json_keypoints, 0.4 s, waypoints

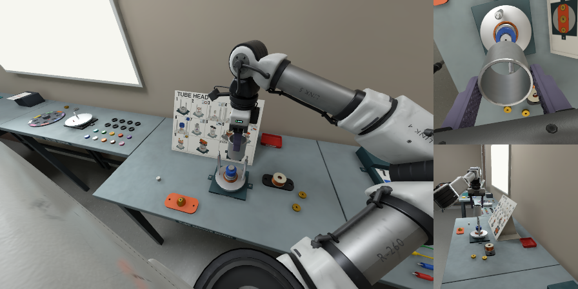R 579 144 245, 0 0 -100, 97 24 0, 57. Base. Camera 243 40 544, 65 35 -68, 47 -88 0
{"arm": {"points": [579.0, 144.4, 364.7, 541.6, 134.5, 244.7, 616.7, 153.4, 244.7]}, "base": [0.0, 0.0, 0.000]}

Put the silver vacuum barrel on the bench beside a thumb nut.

{"arm": {"points": [577.4, 77.2, 374.4, 544.9, 68.4, 254.4, 610.4, 85.0, 254.5]}, "base": [0.0, -0.1, 0.000]}
